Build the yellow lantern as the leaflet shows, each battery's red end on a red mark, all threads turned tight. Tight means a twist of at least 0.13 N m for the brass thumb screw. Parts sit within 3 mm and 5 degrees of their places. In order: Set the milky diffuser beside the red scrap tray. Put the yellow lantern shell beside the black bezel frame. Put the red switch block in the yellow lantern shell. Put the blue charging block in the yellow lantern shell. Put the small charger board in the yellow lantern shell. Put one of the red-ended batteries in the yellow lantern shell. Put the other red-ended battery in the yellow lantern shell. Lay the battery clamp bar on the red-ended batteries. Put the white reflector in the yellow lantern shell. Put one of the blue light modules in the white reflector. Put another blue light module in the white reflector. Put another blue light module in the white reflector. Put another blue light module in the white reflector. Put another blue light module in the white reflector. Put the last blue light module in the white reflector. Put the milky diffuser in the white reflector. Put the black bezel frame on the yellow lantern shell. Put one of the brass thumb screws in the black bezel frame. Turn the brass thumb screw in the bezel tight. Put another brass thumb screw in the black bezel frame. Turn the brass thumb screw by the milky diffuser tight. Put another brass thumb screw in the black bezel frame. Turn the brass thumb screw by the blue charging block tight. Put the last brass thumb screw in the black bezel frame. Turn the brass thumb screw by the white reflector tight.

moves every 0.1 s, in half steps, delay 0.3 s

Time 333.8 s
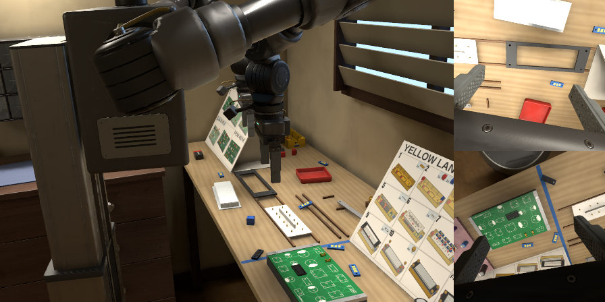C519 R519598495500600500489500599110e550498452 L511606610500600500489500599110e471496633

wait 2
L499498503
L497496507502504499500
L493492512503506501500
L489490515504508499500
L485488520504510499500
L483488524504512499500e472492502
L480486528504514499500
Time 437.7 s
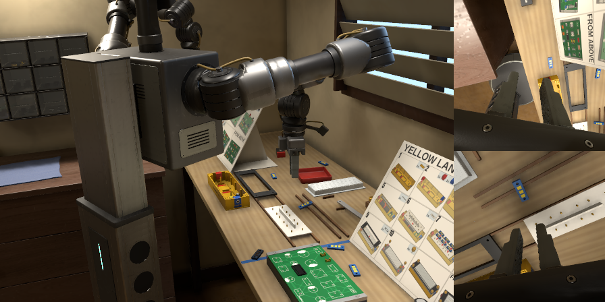C519 R545633567500600500496500400019e585538529 L472585672501600500596499473029e414502691

B501502427
L498500501 B501502432
B501502439
B501502444
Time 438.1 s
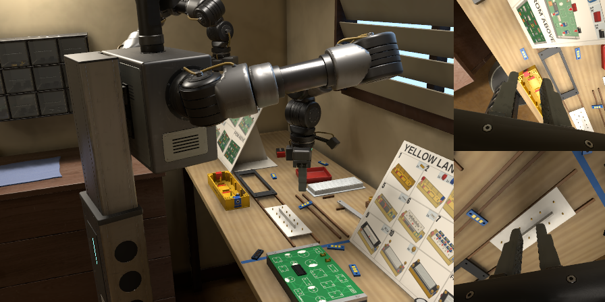C519 R546633543500600500474500403019e576538497 L499585662501600500588499452029e446502692

B501502450
L498500501 B501502459
R501500502 B501502466
B501502474
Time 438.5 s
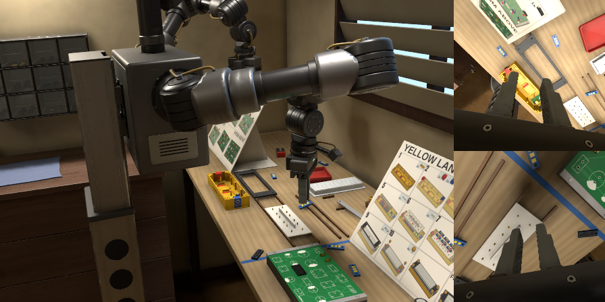C519 R543633525500600500459500409019e566538475 L516585651501600500579499438029e468502689

L498500501 B501502482
R499498503 B501502489
L497500502
hold
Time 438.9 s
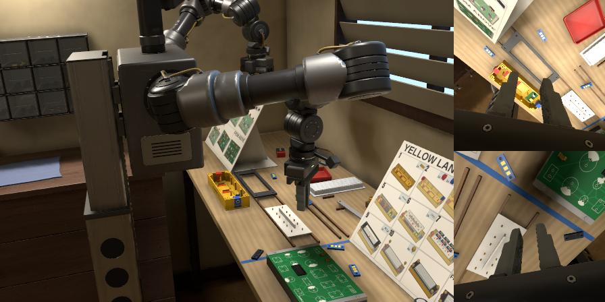C519 R541633517500600500452500412019e560538466 L523585644500600500574500432029e479503687

L498500501
hold
hold
L519512506500500500503 B500500500
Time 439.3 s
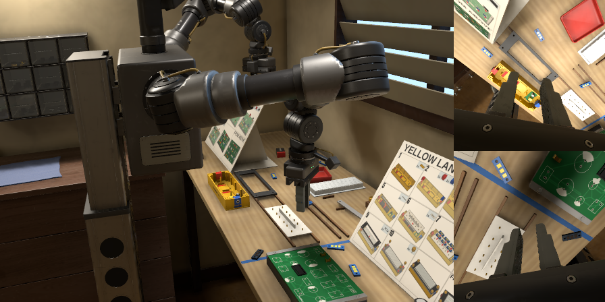C519 R541632517500600500451500413019e559538465 L524585644501600500573499432029e480503687

L541528518501498502509
L571548529501498504500
L594562538501498504506
L607572543501498504500e575542475
L608576547501496504505e576544470
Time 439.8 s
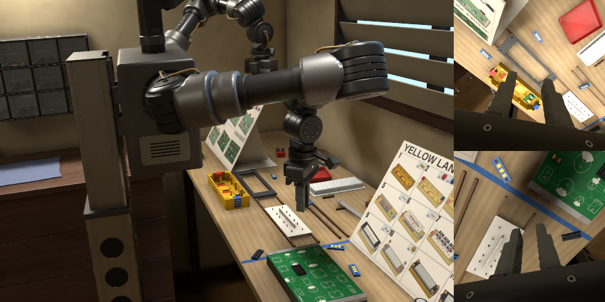C519 R541632517500600500451500413019e559538465 L527587645500600500573500432038e483504686

L601578555501490504500e573548469
L588582565502484503504
L564586580502476503500
L541586591502470503500
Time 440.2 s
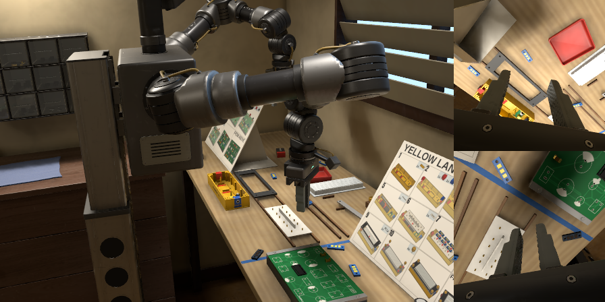C519 R541633517500600500451500413019e559538465 L545599652496600500574503433049e496511682

L512582599504462502500
L489576600504458502500e493570536
L470570601505454504500
L460566598505452504500
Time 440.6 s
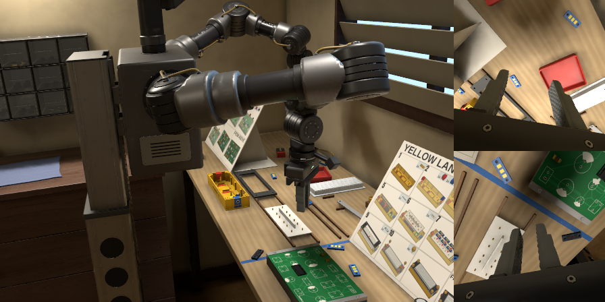C519 R541633517500600500451500413019e559538465 L558615666493600500583506444053e507523679

L457566597507454503500
L458568592507456503500
L464570578507464503500
L471570561504470502500e490560517
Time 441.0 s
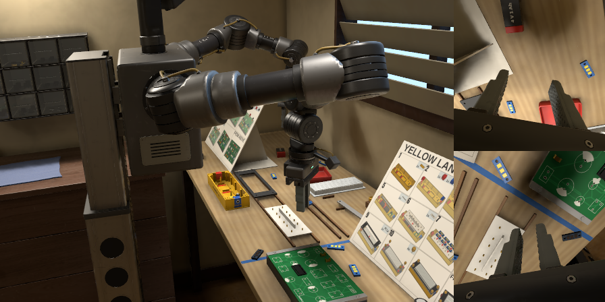C519 R541632517500600500451500413019e559538465 L554630687490599500596510473053e503537687

L485560535503482501500e495552511
L492546517
L499524503
hold
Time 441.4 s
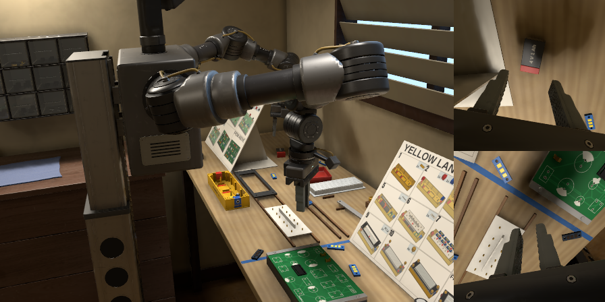C519 R541633517500600500451500413019e559538465 L547643701488599500599512496053e501548691

hold
L500500500
hold
L500510500
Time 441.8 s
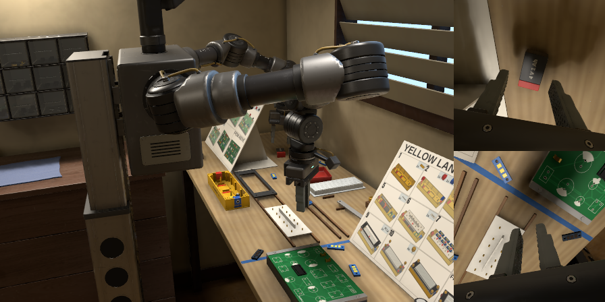C519 R541633517500600500451500413019e559538465 L547648702488599501599512498053e501550691

L503526498e506526498
L503542498500498500500e509540496
L500552500
L498546501
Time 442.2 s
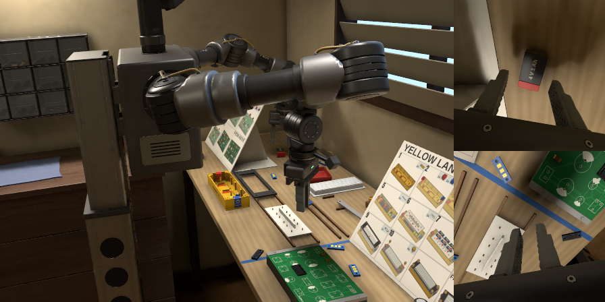C519 R541632517500600500451500413019e559538465 L547649702488599501599512498053e501550691

L496534501
L500518500
L497508499
L500502500
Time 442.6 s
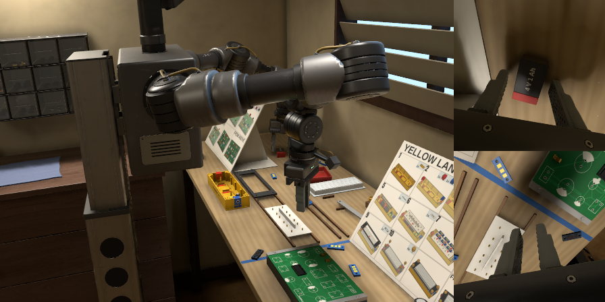C519 R541633517500600500451500413019e559538465 L547658702488599500599512499053e503557690

hold
hold
L500498500500500500460
L500498500500500500460
L500500500500500500460
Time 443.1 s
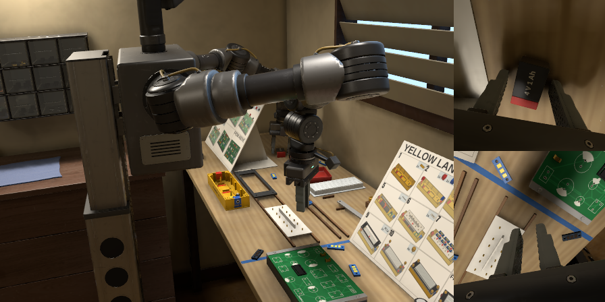C519 R541633517500600500451500413019e559538465 L547659702488599500599512499053e503559690

L500500500
L500500500500500500462
hold
hold
hold
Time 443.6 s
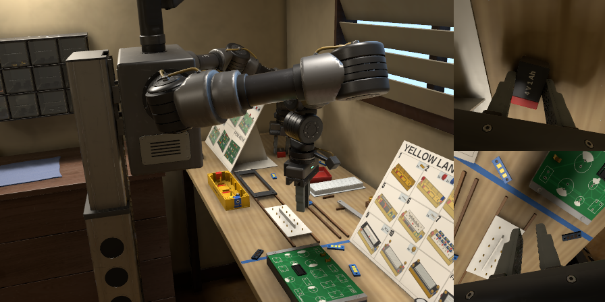C519 R541633517500600500451500413019e559538465 L547659702488599500599512499034e503559690

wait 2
L500474500
L499448498
L500418493500506500500
L498410482497514499500
L499420457494532499500
L500444432493550500500
L499472411493564500500
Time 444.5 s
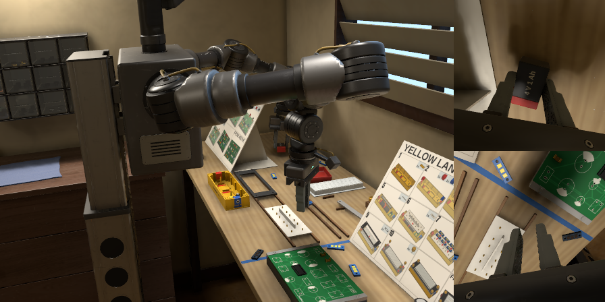C519 R541633517500600500451500413019e559538465 L547649701488599501599512497034e500551692

L499486403492570498500
L500494401492572498500e513478487
L498496402492574498500
L498498402492574498500
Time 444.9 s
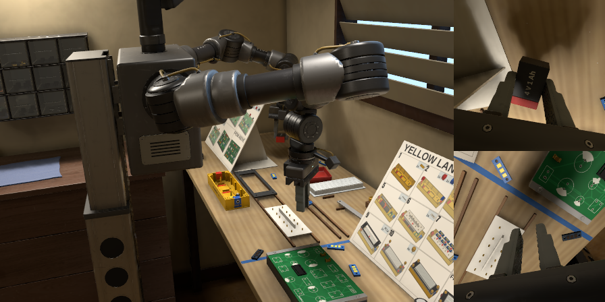C519 R541632517500600500451500413019e559538465 L547640691489599500595511470034e499546692

L500498401491574497500
L500498401493572497500
L498498402493572497500
L498496402493572497500
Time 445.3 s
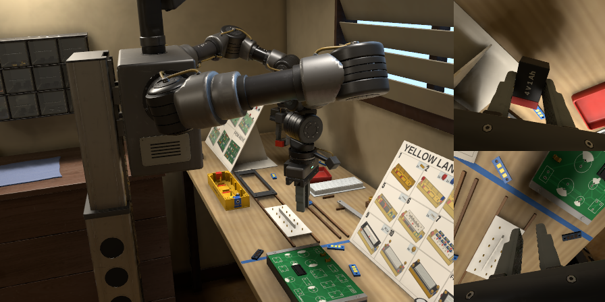C519 R541633517500600500451500413019e559538465 L546639672490600501570507429034e502542690

L498496402493574497500e538486460
L498496402493574497500e542484452
L500498401494574499500
L501498402494574499500
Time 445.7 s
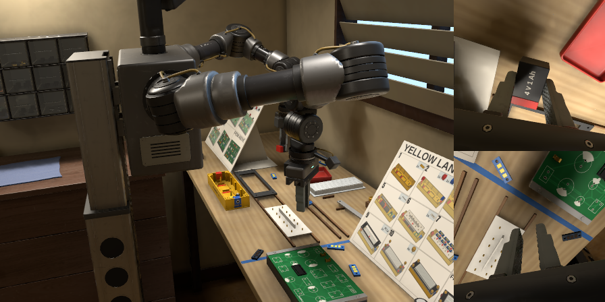C519 R541633517500600500451500413019e559538465 L546639654493600500531503405034e508541684

L500498401496574498500
L498496402495572496500
L498496402495572496500
L498496402496572498500
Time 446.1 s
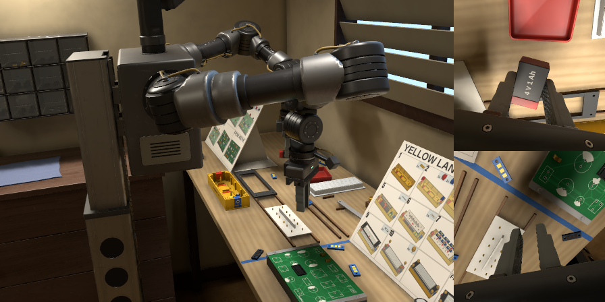C519 R541633517500600500451500413019e559538465 L546639633494600500477499403034e518538672

L499498403496572498500e539486422
L500498401496574498500e537486419
L501496402496574498500
L498496402498574497500
